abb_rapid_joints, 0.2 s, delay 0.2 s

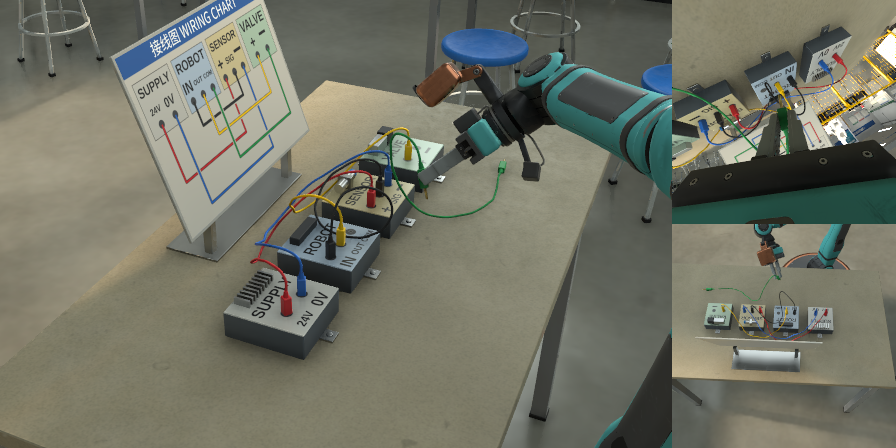R joints 55 -20 125 53 76 -71, 431 -232 179, 68 36 -63, -18 92 34, 12. Camera 40 865 835, 38 -75 -54, -89 -45 1
MoveAbsJ [55.2,-20.0,124.5,52.6,75.8,-71.2], vmax, fine, tool0;
g_MoveTo 11.8;

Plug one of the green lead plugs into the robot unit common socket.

MoveAbsJ [57.0,-12.9,122.2,61.1,80.4,-95.8], vmax, fine, tool0;
g_MoveTo 0.0;
